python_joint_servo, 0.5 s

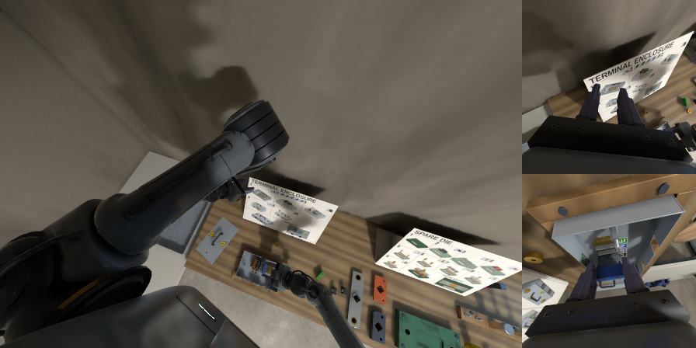R joints 13 30 -75 79 -33 -9 -4, 178 -25 50, -17 61 -77, -97 -26 0, 45. L joints 97 -19 147 129 73 -58 -50, 396 231 337, 61 -25 -75, -36 -93 1, 32. Torso joints 757. Base. Camera 210 35 1018, 35 24 -90, 57 -82 0
right.servo_j([0.220, 0.530, -1.315, 1.373, -0.585, -0.154, -0.062])
right.gripper.move(0.045)
left.servo_j([1.700, -0.323, 2.560, 2.246, 1.281, -1.008, -0.864])
left.gripper.move(0.032)
torso.move(0.757)
base.move(0.000, 0.000, 0.000)

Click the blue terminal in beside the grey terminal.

right.servo_j([0.226, 0.506, -1.334, 1.405, -0.572, -0.331, -0.029])
right.gripper.move(0.035)
left.servo_j([1.699, -0.324, 2.560, 2.246, 1.280, -1.008, -0.864])
